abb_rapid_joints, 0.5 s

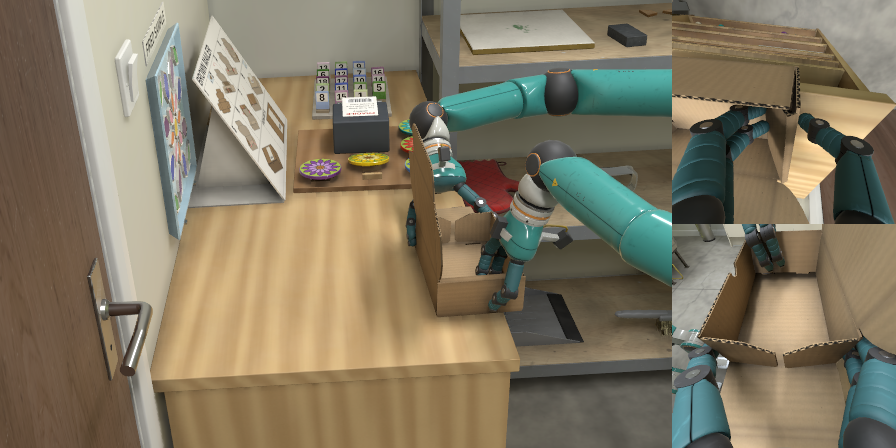R joints 98 59 -57 68 134 -72 14, 623 -94 34, -9 83 -55, 99 12 1, 126, tips 0 -80 143, 12 75 145, -12 71 147. L joints 115 60 -70 103 80 -82 -17, 588 103 35, 30 -9 -95, -5 99 -11, 33, tips 0 24 146, 12 -27 147, -12 -24 147. Torso joints 312. Base. Camera 820 1253 801, 0 -88 -48, -100 2 -4
T_ROB_R: MoveAbsJ [97.9,58.9,-57.3,67.5,134.4,-71.6,13.5], vmax, fine, tool0;
T_ROB_R: g_MoveTo 126.1;
T_ROB_R: Set_thumb [0.0,-79.5,142.7];
T_ROB_R: Set_index [11.5,75.4,144.8];
T_ROB_R: Set_middle [-11.5,70.6,147.5];
T_ROB_L: MoveAbsJ [115.3,60.4,-69.6,103.2,80.3,-82.2,-16.6], vmax, fine, tool0;
T_ROB_L: g_MoveTo 32.7;
T_ROB_L: Set_thumb [0.0,24.3,145.5];
T_ROB_L: Set_index [11.5,-27.2,146.6];
T_ROB_L: Set_middle [-11.5,-23.9,146.6];
Set_torso [311.9];
Set_base [0.0,0.0,0.0];

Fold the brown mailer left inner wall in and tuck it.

T_ROB_R: MoveAbsJ [97.9,59.0,-57.3,67.7,134.4,-71.5,13.6], vmax, fine, tool0;
T_ROB_R: g_MoveTo 117.5;
T_ROB_R: Set_thumb [0.0,-59.0,150.2];
T_ROB_R: Set_index [11.5,64.3,149.4];
T_ROB_R: Set_middle [-11.5,46.5,151.2];
T_ROB_L: MoveAbsJ [115.4,60.5,-69.5,103.5,80.4,-82.4,-16.4], vmax, fine, tool0;
T_ROB_L: g_MoveTo 31.1;
T_ROB_L: Set_thumb [0.0,24.0,145.7];
T_ROB_L: Set_index [11.5,-26.1,146.4];
T_ROB_L: Set_middle [-11.5,-21.6,146.5];
Set_base [0.1,0.0,0.0];
